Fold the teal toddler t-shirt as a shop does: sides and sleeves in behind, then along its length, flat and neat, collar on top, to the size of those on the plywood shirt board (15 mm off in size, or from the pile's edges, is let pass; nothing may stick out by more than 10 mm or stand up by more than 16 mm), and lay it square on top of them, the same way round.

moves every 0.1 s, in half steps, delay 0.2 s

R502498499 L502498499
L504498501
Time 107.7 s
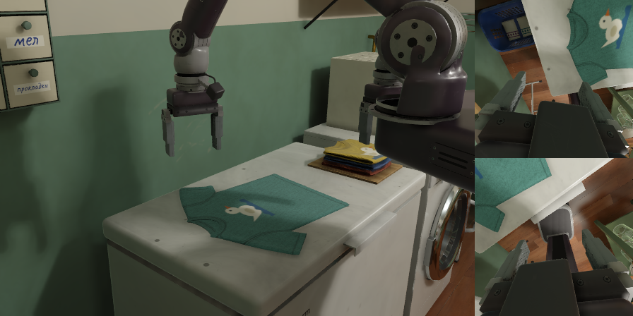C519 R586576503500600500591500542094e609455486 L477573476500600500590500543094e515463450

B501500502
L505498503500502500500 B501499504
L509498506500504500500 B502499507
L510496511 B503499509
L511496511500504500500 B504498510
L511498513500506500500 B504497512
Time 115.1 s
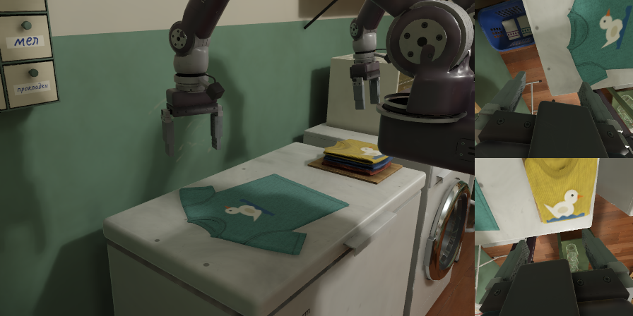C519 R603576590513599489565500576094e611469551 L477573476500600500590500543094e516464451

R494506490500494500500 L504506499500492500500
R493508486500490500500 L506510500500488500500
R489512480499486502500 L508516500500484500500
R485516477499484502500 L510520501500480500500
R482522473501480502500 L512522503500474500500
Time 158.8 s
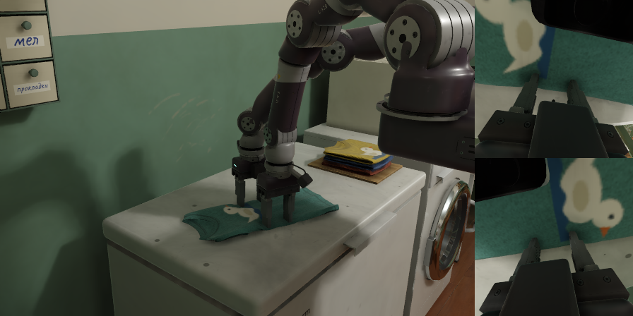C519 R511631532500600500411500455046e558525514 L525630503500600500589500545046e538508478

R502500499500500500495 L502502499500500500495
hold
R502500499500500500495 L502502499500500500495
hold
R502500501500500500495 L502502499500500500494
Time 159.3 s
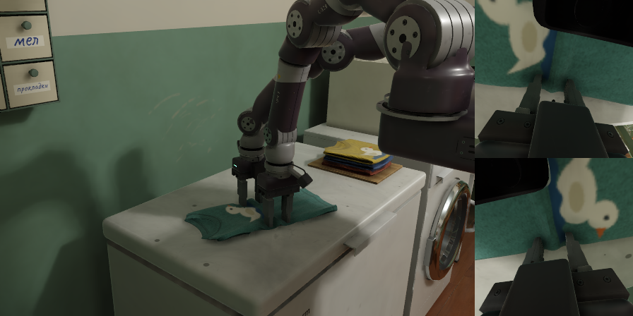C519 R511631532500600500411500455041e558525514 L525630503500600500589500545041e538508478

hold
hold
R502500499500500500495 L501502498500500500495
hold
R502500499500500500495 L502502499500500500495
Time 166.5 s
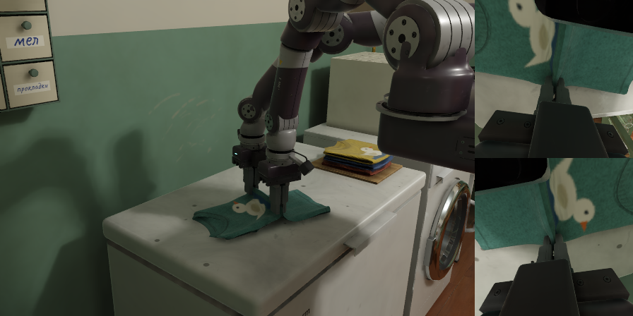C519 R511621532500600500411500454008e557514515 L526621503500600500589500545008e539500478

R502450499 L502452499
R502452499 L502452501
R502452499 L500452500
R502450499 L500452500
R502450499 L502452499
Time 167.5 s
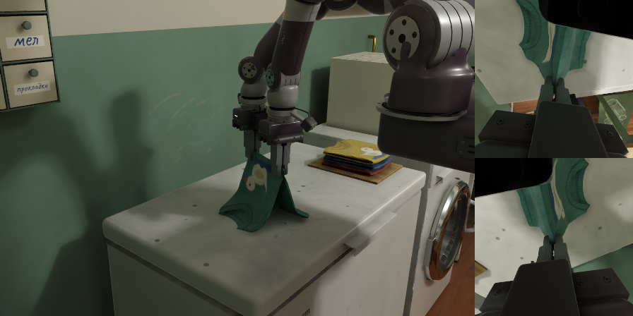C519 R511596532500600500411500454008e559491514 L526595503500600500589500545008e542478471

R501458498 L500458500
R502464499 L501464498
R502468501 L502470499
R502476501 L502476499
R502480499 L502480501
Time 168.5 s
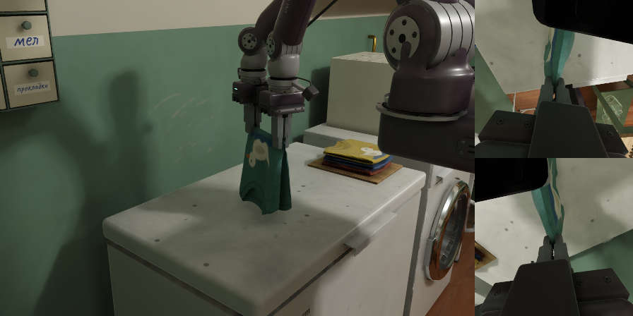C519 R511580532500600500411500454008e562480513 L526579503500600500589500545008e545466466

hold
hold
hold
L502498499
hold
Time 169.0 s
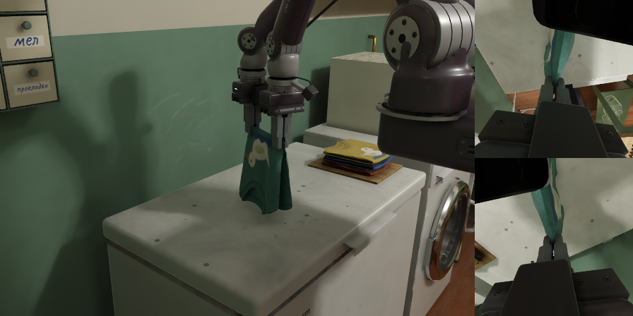C519 R511580532500600500411500454008e562480513 L526579503500600500589500545008e545466466

hold
hold
hold
hold
hold
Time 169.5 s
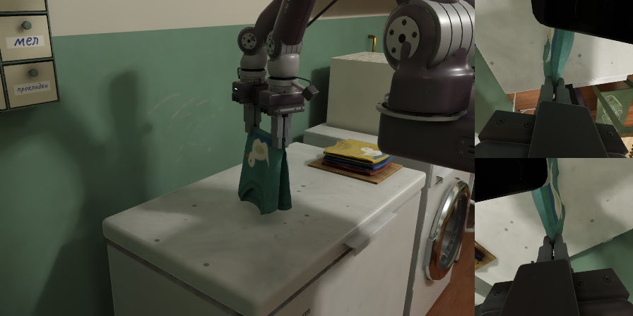C519 R511580532500600500411500454008e562480513 L526579503500600500589500545008e545466466

hold
hold
hold
hold
hold
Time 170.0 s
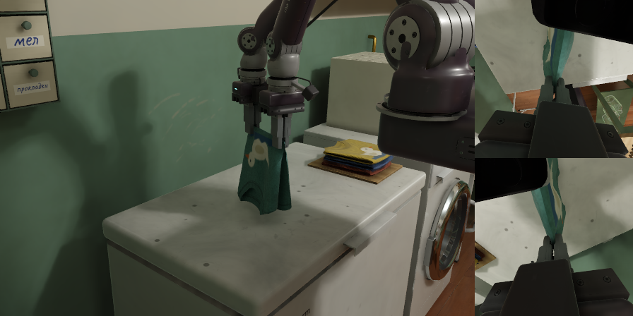C519 R511580532500600500411500454008e562480513 L526579503500600500589500545008e545466466

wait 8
R504496501499502502500 L500496500500502500500
R504494501499504502500 L500496500500504500500
R503492503500506500500 L498494499500506500500
R505492505500510500500 L496492501500508500500
R506490510499512502500 L491488502500512500500
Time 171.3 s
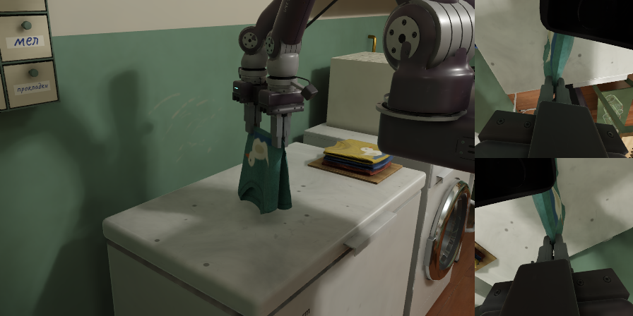C519 R511580532500600500410500456008e563479513 L526579503500600500590500544008e545466466

R505486512499516502500 L489486503499516502500
R507484512499520502500 L486484507499520502500
R507482514499522502500 L483482508499522502500
R506480516499524502500 L481482509499524504500
R507480519499526502500 L478480511499528504500
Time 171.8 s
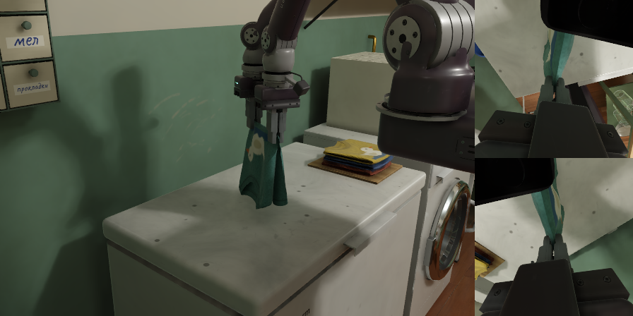C519 R512577535499600499405498468008e564477514 L523576504499600500595501532008e544465465

R507480520499528504500 L474480514499530504500
R505480520501530504500 L471480515500530506500
R506480518501530504500 L473482516500528506500
R506482518499530504500 L473482518500528506500
R504484518498528506500 L470484519500528506500
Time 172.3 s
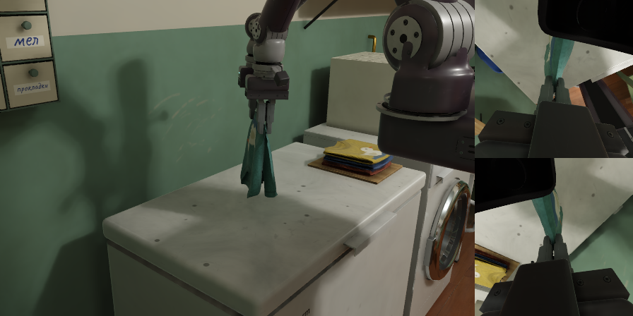C519 R513572540495600500400495493008e567473517 L516571508495600500600505507008e543465465

R502486517500528506500 L470486521501528504500
R500486516502528507500 L469486523500528506500
R498486516502528507500 L470488521502528507500
R498488516502526507500 L469488523504528507500
R498488516502526507500 L469490525502528509500
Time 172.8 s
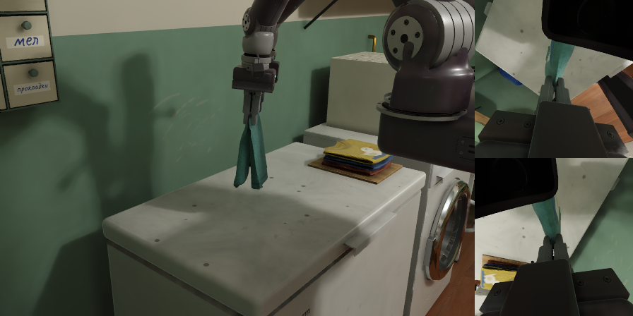C519 R514568546490600502402490520007e570470518 L507568514491600501598509481008e540466467

R496488515502526507500 L468490527502526509500
R493490517504526507500 L468490529504526509500
R493492517504526509500 L467490531506526510500
R492492514504524509500 L468490529506524508500
R493492513504522507500 L471492525506522508500
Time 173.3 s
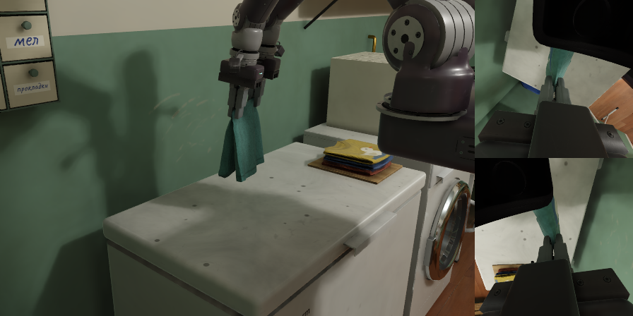C519 R512566551485599507411483543007e571469519 L498565521485599507589517457008e537469469

R491492510505520505500 L473494522506518508500
R494494509505516505500 L478496519505516505500
R494496509505512505500 L483496518505514505500
R496498507503510505500 L486496515503510505500
R497498503503508503500 L489496510503508505500
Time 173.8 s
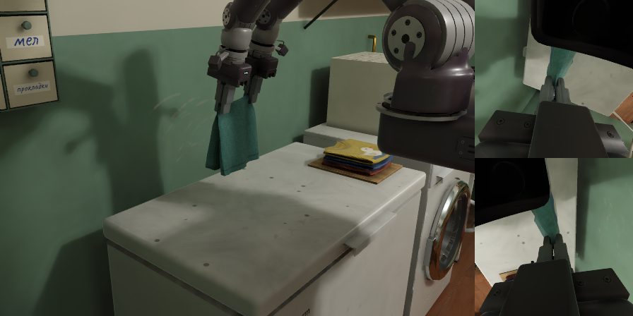C519 R510564554481597515422476558007e571468519 L490564528481597514577524441008e534472470

R499498502501506502500 L494496507
R500498500501504502500 L498498501502504501500
hold
hold
L502498499
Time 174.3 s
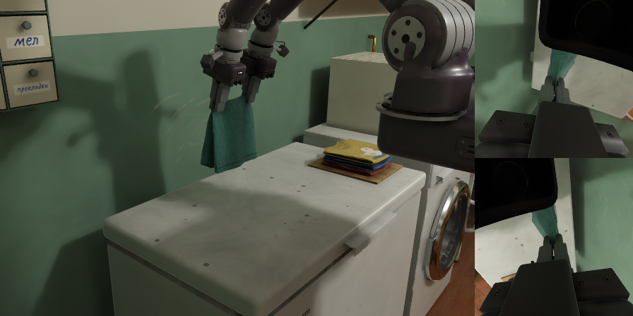C519 R508564556479596518427472563007e571469519 L487563532479596518572527437008e533474471

hold
hold
hold
hold
hold
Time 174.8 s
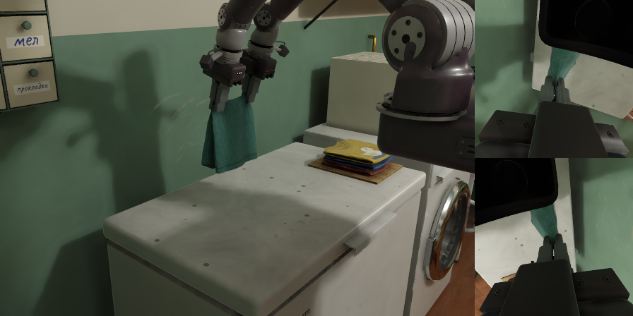C519 R508564556479596518427472563007e571469519 L487564532479596518572527437008e533474471

hold
hold
hold
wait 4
B499497500
B498490500
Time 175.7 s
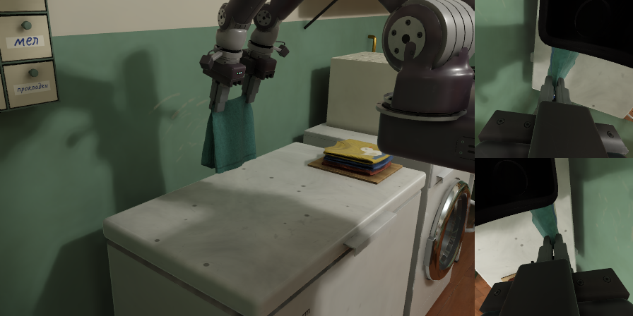C519 R508564556479596518427472563007e571469519 L487564532479596518572527437008e533474471

B496480500
B494471500
B492463500
B491456500
B489450500
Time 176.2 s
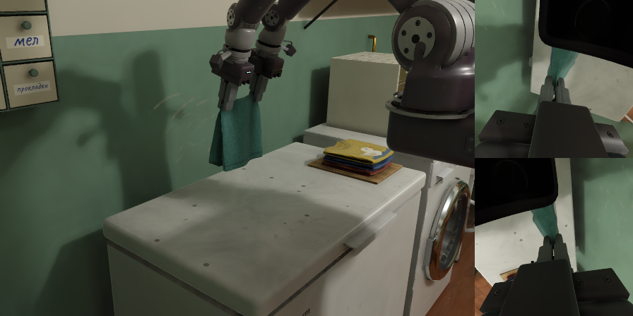C519 R516564561479596518427472563007e577468523 L494564537480596518572527437008e539474476

B488444500
B487439501
B486436501
B485434500
B485432500
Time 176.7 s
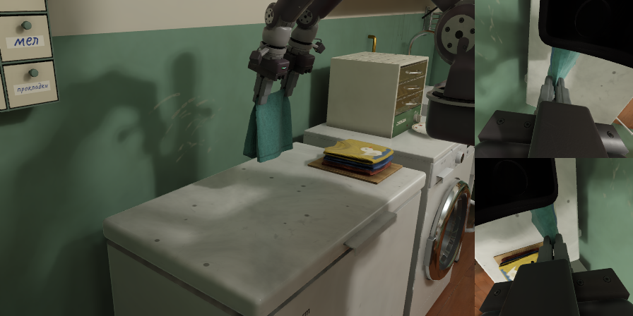C519 R540564579479596518427472563007e600469541 L519564555480596518573527437008e562474493

B485431500
B486432500
B486435500
B487438500
B488442500
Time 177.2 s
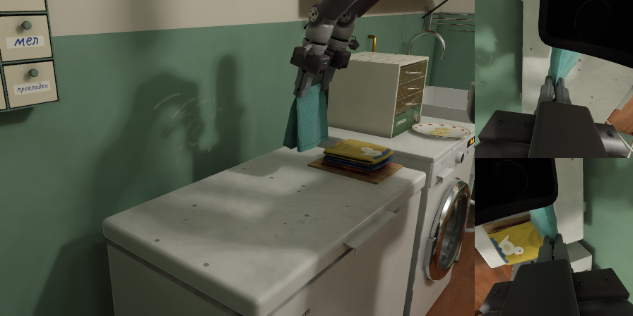C519 R570564603479596518427472563007e630469563 L549563578479596518572527437008e592474515

B489448500
B490454500
B491462500
B493470500
B495478500
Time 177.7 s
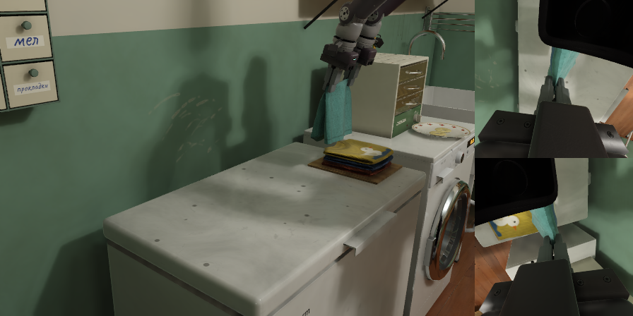C519 R594564621479596518427472563007e655469582 L573563596479596518572527437008e617474534

B497486500
hold
hold
hold
R501496496
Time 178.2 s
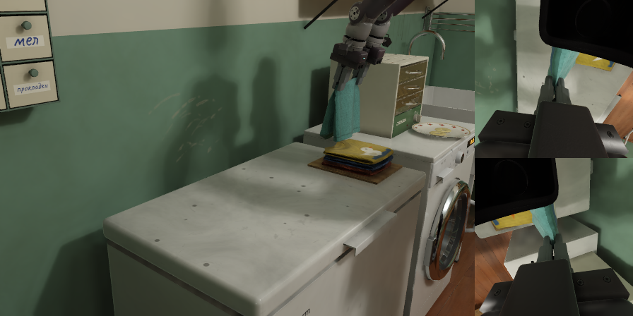C519 R601564626479596518427472563007e663469588 L580564601479596518572527437008e625474540

hold
hold
hold
hold
hold
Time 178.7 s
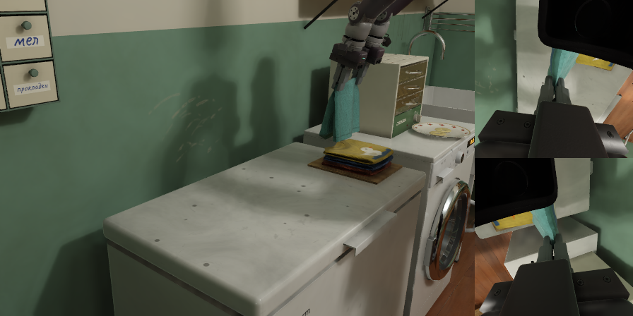C519 R601564625479596518427472563007e663468588 L579563601479596518572527437008e625474540

hold
hold
hold
hold
hold
hold
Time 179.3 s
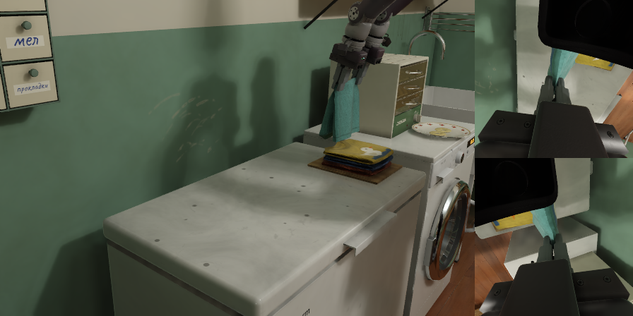C519 R600564625479596518427472563007e663468588 L579564601479596518572527437008e625474540

hold
hold
hold
hold
hold
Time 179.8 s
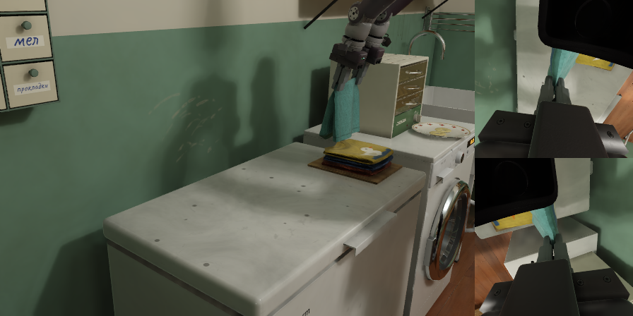C519 R600564625479596518427472563007e663468588 L579564601479596518572527437008e625474540

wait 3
R500498500 L500498500
R499498504 L497498503
R496498507502502501500 L494498509501500502500
R491498512501502502500 L490498514503502503500
R485498517503502505500 L485498519503502503500
R482500520505502505500 L480500522505502505500
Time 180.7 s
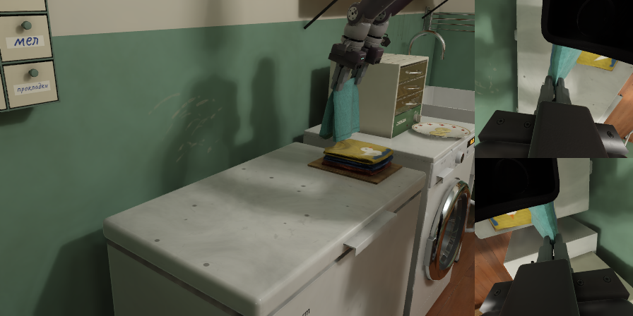C519 R600564626479596519428472563007e663469588 L578564602479596518572528437008e625475541

R479502523505502505500 L477502525505502505500
R476504527505502505500 L476504527505502505500
R476506527507502506500 L476506527506502508500
R477506525507502506500 L475506524506500508500
R477508523506500508500 L475508522507500506500
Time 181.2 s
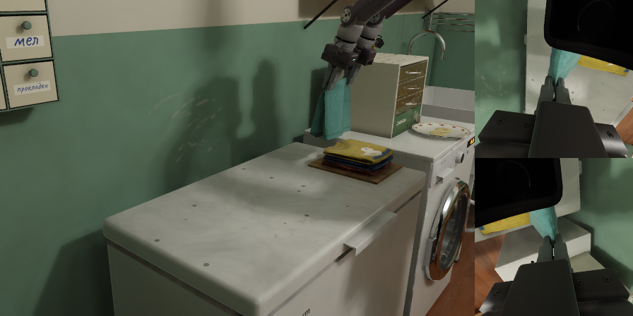C519 R594565632476594522430467563007e661475591 L573565608476595522570533437008e623481544

R475512522506500508500 L475510524508500508500
R473516522506500508500 L475516524508500508500
R476520521508500508500 L475522522508500508500
R484526514508500508500 L484526514506500508500
R492530506506500508500 L495528505506500508500
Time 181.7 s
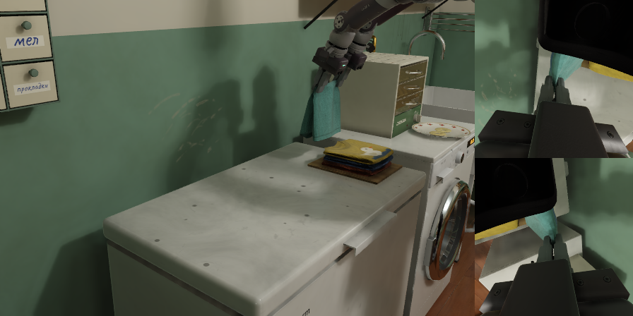C519 R587569639470592527432460562007e658483593 L565568616470591528568541439008e620489547

R505530495506500508500 L506530493506502508500
R516530486505500505500 L516530486507502506500
R522516481505500505500 L522518481505500505500
R527506476 L527506476
R530500473503500503500 L531500471501500502500
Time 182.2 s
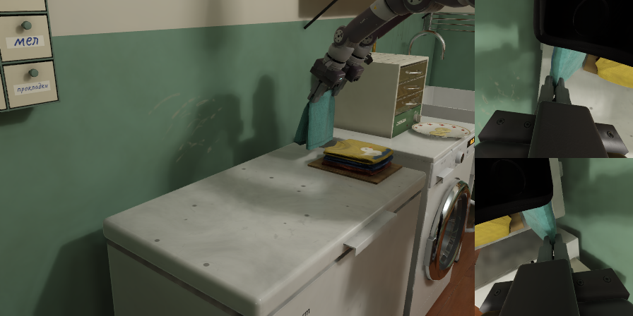C519 R586577641465588532435452559007e657487593 L564576617465588533565548441008e620494547

R534500472 L533500469501500502500
R535498470501500502500 L535500468501500502500
R535500470501500502500 L535500470503500503500
R533502469503500503500 L532500471503500503500
R533502469503500503500 L532502471503500503500
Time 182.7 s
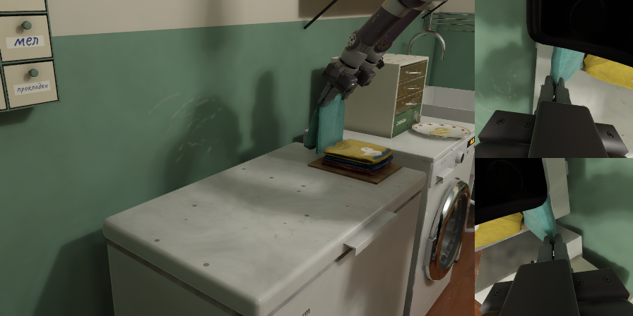C519 R593578634462586534436449558007e659480590 L571578610462586534563551442008e624486543

R530502473503500505500 L530504473
R529506477 L527504476501500502500
R524506481502502501500 L522502481501500502500
R519506484502500501500 L516502486501500502500
R513504489501500502500 L511502490
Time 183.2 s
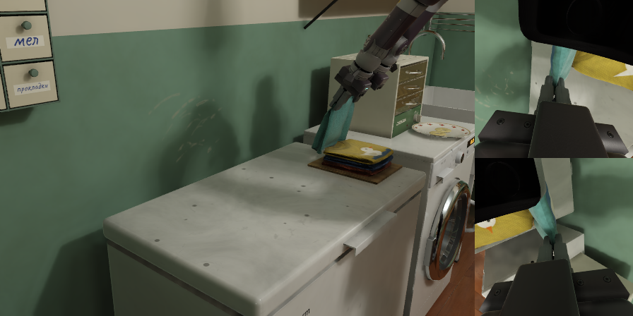C519 R600579627459584536438445556007e666479585 L579579603460584537562555444008e630484537

R510502492 L506500493
hold
L502498499
L502498499
hold
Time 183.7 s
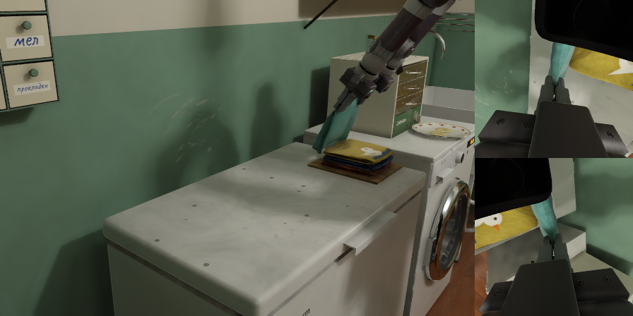C519 R603580625459583538439444556007e669480583 L581579601459583538561556444008e632485535

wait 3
L502498499501500502500
hold
R503498497 L503498497
R506500493502500501500 L506500493
R511502490 L511502490502500501500
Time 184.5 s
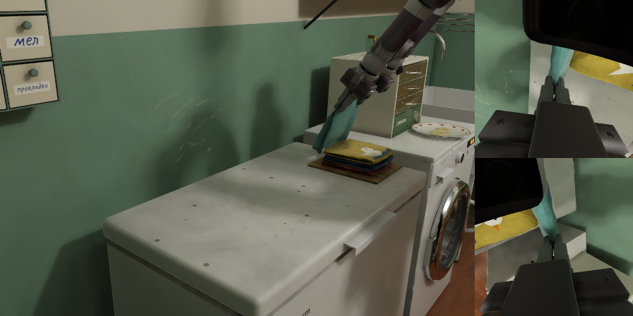C519 R603580625459583538439444556007e669480583 L582579601458583538561556444008e633486534

R516504486501500502500 L516504486
R521506483503500505500 L519506482503500503500
R524510479505500505500 L524510479503500505500
R527514476505500505500 L528514474505500505500
R529518475505500505500e520520487 L530518473505500505500e527526468
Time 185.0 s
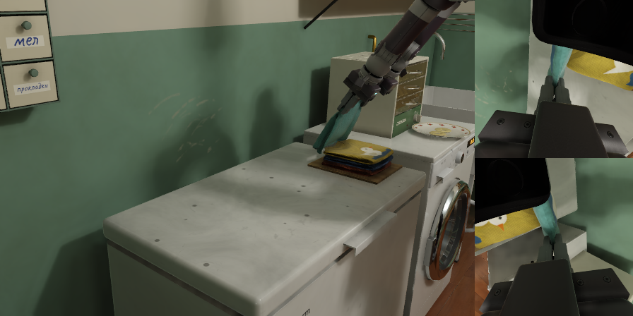C519 R606582622457582539440442555007e673482580 L584581598458582539560558445008e636487531

R530520473505500505500e506506493 L528522472504500507500e522516479
R529524475507500506500 L528524474504498507500
R529528477507500506500e540542475 L528528474507498506500e506500502
R529528477506500508500e530536479 L528530474506500508500e504500507
R527528478506500508500e505522489 L527528478508502508500e505508505
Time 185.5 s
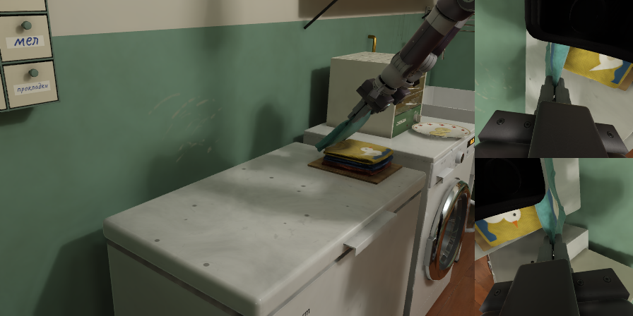C519 R613587616454577543443437552007e680487575 L591586592453578542557563448008e642492524

R523532477506500508500e491518494 L524530481508500508500e504516507
R522538479508500508500e487524494 L524538479508500508500e506524510
R522536481508500510500e487526494 L522534481508500508500e505524512
R520534480508500510500e485530496 L520534480508500508500e503526513
R519534482506500508500e487516494 L519534482508500508500e505530514
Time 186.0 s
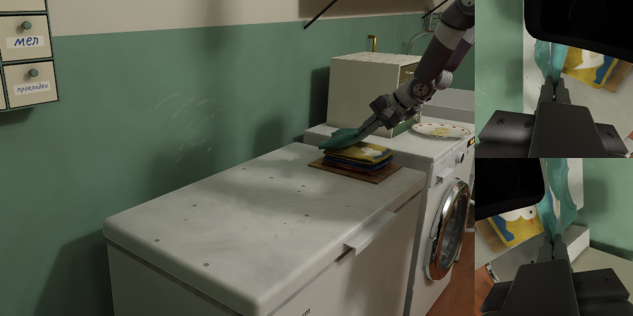C519 R620596610449571548447430548007e682494571 L598595586448571547552571452008e644495526

R518532486506500508500 L518530486506500508500
R514528487506500508500e482532497 L514526487507500506500e502528517
R511522489505500505500 L511522490505500505500
R508518492503500503500 L508518492503500505500
R505512495503500503500e492516500 L506510493503500503500e499514510
